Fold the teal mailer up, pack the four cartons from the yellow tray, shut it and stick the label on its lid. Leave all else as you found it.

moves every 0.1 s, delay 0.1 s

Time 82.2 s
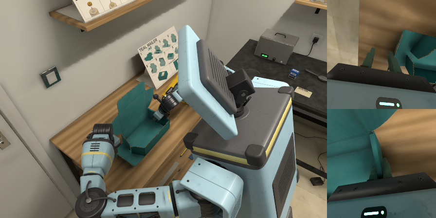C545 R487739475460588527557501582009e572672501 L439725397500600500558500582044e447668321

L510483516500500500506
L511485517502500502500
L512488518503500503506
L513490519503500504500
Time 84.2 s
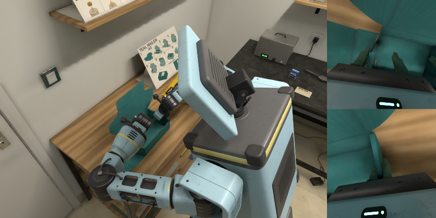C545 R487739475461588527557500582009e571672501 L458730427464590525558500582057e450674342

L496516499501500502467
L494514499
L494513498500500500485
L494509497497500502500
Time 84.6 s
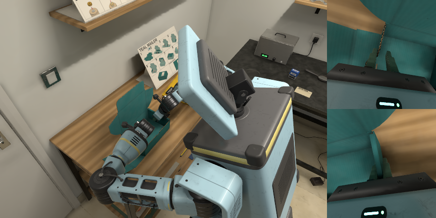C545 R487739475461588527557500582009e571672501 L456736427461588527558500582016e451678341

L496504497494500504503
L497500498493500505500
L498500498493500505500
L499500499495500503500
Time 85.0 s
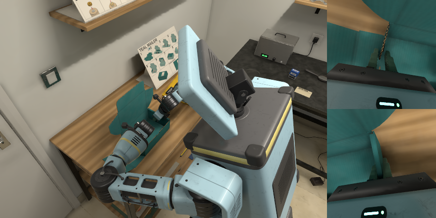C545 R487739475461588527557500582009e571672501 L455738425456588520557510581019e451677345

L499500500
hold
hold
L500501500500500500497
hold
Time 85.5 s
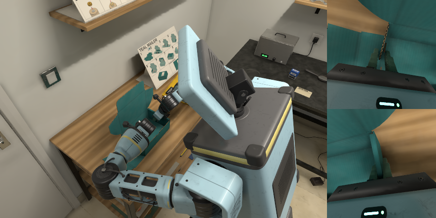C545 R487739475460588527557500582009e571672501 L454738425455588517557514581019e452677345

L500500500500500500497
L499500501
L499500501500500500497
hold
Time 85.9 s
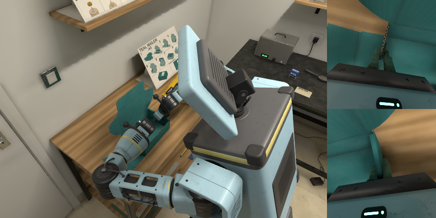C545 R487739475460588527557500582009e571672501 L454738425455587517557514581010e452677345

L500500500500500500497
hold
hold
hold
